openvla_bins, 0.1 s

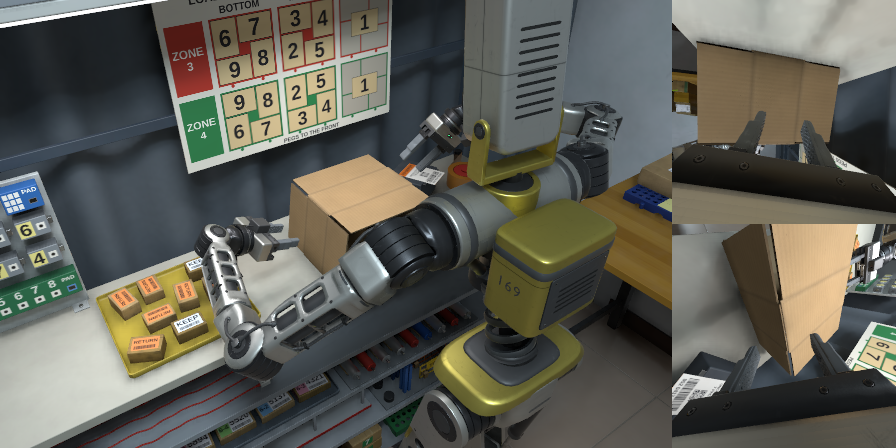R 197 -160 1377, -68 67 30, -60 -27 -75, 71. L -118 27 1274, 66 -6 75, -65 -54 53, 50. Base. Camera 890, -3 -81 -59

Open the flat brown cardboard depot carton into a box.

131 130 132 119 120 137 160 133 126 130 127 129 127 116 128 128 128
